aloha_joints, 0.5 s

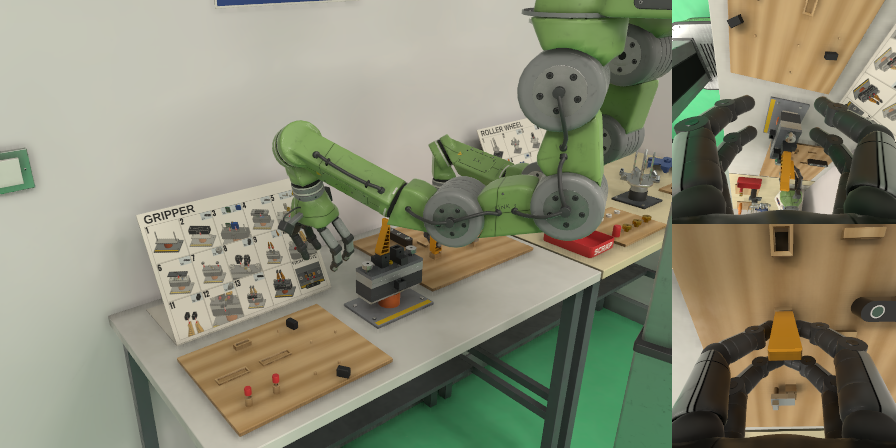R joints 13 9 23 64 140 118 143, 525 -300 62, 0 0 -100, 96 -28 0, 12, tips 19 -13 146, 18 15 146, -18 5 143, -18 -6 143. L joints 12 -10 72 50 133 152 -72, 505 224 230, -1 -27 -96, 100 -4 1, 59, tips 19 38 146, 18 -37 146, -18 -38 146, -18 37 146. Torso joints 821. Base. Camera -190 1054 762, 57 -72 -40, -78 -62 -2
[0.217, -0.170, 1.252, 0.865, 2.322, 2.651, -1.255, 0.47, 0.019, 0.038, 0.146, 0.018, -0.037, 0.146, -0.018, -0.038, 0.146, -0.018, 0.037, 0.146, 0.225, 0.161, 0.403, 1.112, 2.443, 2.061, 2.500, 0.10, 0.019, -0.013, 0.146, 0.018, 0.015, 0.146, -0.018, 0.005, 0.143, -0.018, -0.006, 0.143, 0.821, 0.000, 0.000, 0.000]

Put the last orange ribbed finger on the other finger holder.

[0.218, -0.171, 1.253, 0.865, 2.322, 2.651, -1.256, 0.47, 0.019, 0.038, 0.146, 0.018, -0.038, 0.146, -0.018, -0.038, 0.146, -0.018, 0.037, 0.146, 0.193, 0.104, 0.504, 1.174, 2.345, 2.227, 2.434, 0.00, 0.019, 0.002, 0.140, 0.018, -0.006, 0.137, -0.018, -0.007, 0.137, -0.018, 0.007, 0.137, 0.821, 0.000, 0.000, 0.000]
